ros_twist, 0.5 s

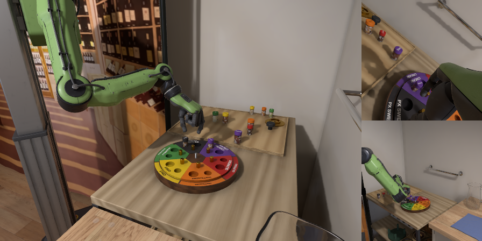R 421 -407 95, -1 -5 -100, 64 -76 3, 24, tips 15 21 125, 15 74 126, 6 45 65, -10 42 59. Base. Camera 52 -1063 444, 41 83 -38, 89 -45 -2

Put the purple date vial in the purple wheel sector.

twist: {linear: {x: 0.220, y: -0.046, z: -0.011}, angular: {x: -0.19, y: 0.18, z: 0.58}}
gripper: {position: 0.028}
thumb: {thumb_x: 0.000, thumb_y: 0.000, thumb_z: 0.000}
index: {index_x: 0.000, index_y: 0.000, index_z: 0.000}
middle: {middle_x: 0.000, middle_y: 0.000, middle_z: 0.012}
ring: {ring_x: 0.000, ring_y: -0.003, ring_z: 0.009}
cmd_vel: {linear: {x: 0.000, y: 0.000}, angular: {z: 0.000}}
